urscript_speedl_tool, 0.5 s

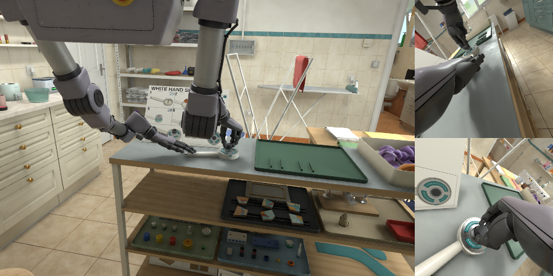R 108 396 1068, -1 100 0, 81 1 58, 22, tips 15 27 124, 22 64 125, 5 64 125, -12 43 56, -28 40 50. L -140 467 1028, 22 97 -5, -97 21 -11, 29, tips 55 -104 74, 30 -143 97, 5 -153 102, -20 -144 98, -44 -120 88. Base. Camera 459, 1 33 94, 100 -3 0

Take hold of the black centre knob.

speedl(in_tool([0.000, 0.003, 0.000, 0.01, 0.00, 1.99]), a=5) # right
rq_move(236) # right
set_thumb([0.002, -0.004, 0.002]) # right
set_index([0.000, 0.007, 0.001]) # right
set_middle([0.000, 0.003, 0.001]) # right
set_ring([0.000, 0.000, 0.000]) # right
set_little([0.000, 0.000, 0.000]) # right
speedl(in_tool([0.000, 0.000, 0.000, 0.00, 0.00, 0.00]), a=5) # left
rq_move(217) # left
set_thumb([0.000, 0.000, 0.000]) # left
set_index([0.000, 0.000, 0.000]) # left
set_middle([0.000, 0.000, 0.000]) # left
set_ring([0.000, 0.000, 0.000]) # left
set_little([0.000, 0.000, 0.000]) # left
set_base([0.000, 0.000, 0.000])
